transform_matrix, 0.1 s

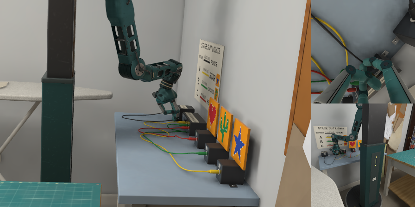R 388 225 33, 37 -2 -93, 93 -4 37, 14, tips 0 29 104, 8 4 148, -7 4 148. Base. Camera -31 -1554 491, 18 96 -21, 98 -17 7
matrix: 0.049 0.930 0.365 0.388 0.999 -0.044 -0.022 0.225 -0.005 0.366 -0.931 0.033; gripper: 0.014; thumb: 0.000 0.029 0.104; index: 0.008 0.004 0.148; middle: -0.007 0.004 0.148
base: 0.000 0.000 0.000

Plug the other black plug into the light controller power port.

matrix: 0.050 0.927 0.372 0.401 0.999 -0.046 -0.021 0.225 -0.002 0.372 -0.928 0.034; index: -0.007 -0.004 0.138; middle: 0.007 -0.005 0.137
base: 0.000 0.000 0.001
